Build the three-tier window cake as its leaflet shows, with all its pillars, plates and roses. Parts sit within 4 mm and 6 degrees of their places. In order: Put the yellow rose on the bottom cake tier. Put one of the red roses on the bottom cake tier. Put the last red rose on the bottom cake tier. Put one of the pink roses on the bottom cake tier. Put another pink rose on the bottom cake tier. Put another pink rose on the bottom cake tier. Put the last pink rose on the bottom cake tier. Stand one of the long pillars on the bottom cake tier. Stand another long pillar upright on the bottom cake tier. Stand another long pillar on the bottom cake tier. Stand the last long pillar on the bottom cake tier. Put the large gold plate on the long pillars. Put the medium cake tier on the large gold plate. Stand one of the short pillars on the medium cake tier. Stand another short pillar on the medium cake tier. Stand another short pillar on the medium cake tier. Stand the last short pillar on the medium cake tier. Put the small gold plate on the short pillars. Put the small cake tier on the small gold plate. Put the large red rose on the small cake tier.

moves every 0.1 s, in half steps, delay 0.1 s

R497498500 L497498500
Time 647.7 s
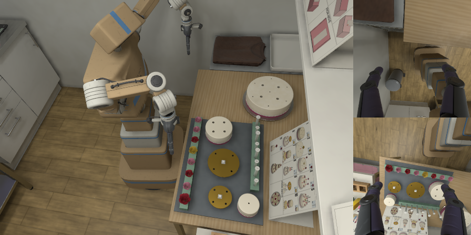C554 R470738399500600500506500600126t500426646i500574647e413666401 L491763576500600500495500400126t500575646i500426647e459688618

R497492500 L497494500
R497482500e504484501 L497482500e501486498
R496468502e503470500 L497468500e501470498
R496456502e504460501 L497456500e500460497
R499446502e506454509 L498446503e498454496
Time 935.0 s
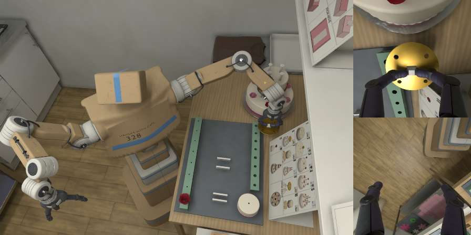C554 R361757333500600500588500548126t500426646i500574647e333686382 L590812451500600499598500481014t500515630i500484630e553722487

L453498492500464500500
L454500491500464503500
L458504489500466503500
L460508487500470500500
L467510490500480500500
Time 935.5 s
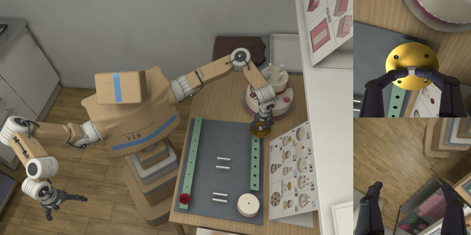C554 R361757333500600500588500548126t500426646i500574647e333686382 L578814447501600500599499515014t500515630i500484630e553724491

L476510492499488502500
L486508495
L493506500
L497506500
L497506500
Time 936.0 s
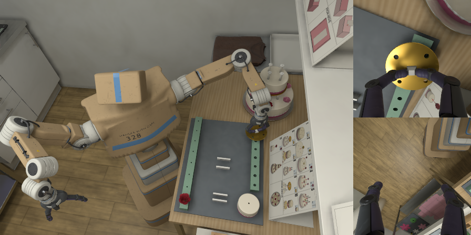C554 R361757333500600500588500548126t500426646i500574647e333686382 L575817446500600500598500519014t500515630i500484630e554725491

L499502502
L499500502
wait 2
L499498502
Lt500499500i500501500
L499496502t500501500i500499500
Lt500504500i500497500
L499494502t500506501i500494500
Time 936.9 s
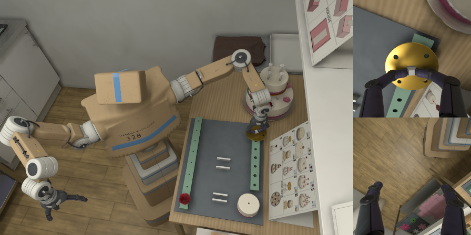C554 R361757333500600500588500548126t500426646i500574647e333686382 L576818446500600500598500518017t500517630i500483630e554725491

Lt500514500i500486500
L496492502t500512500
L496488502
L499482502i500497500
L499476502498500499500
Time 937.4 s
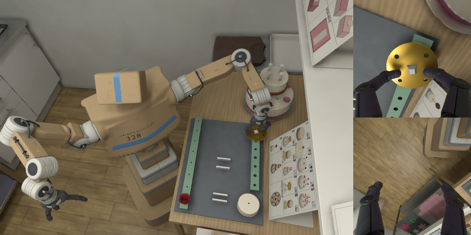C554 R361757333500600500588500548126t500426646i500574647e333686382 L576816446500600499598500518044t500531630i500470630e553725491

L498474503490498497500
L496476505482494497500e492520554
L497482508479494494500e490532560
L498488506482494494500e490534553
L498490503482496497500e491538546
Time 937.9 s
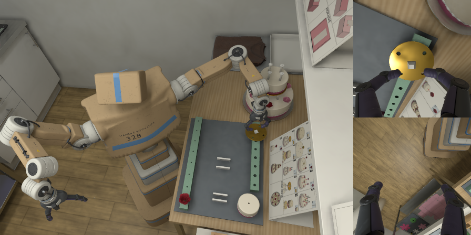C554 R361757333500600500588500548126t500426646i500574647e333686382 L576811447504599485597499522044t500531630i500470630e551731505

L497490500479496494500e482516547
L496490499476496492500e471482548
L494490505475494494500e464466548
L494490508476494495500e462464544
L495490506480494497500
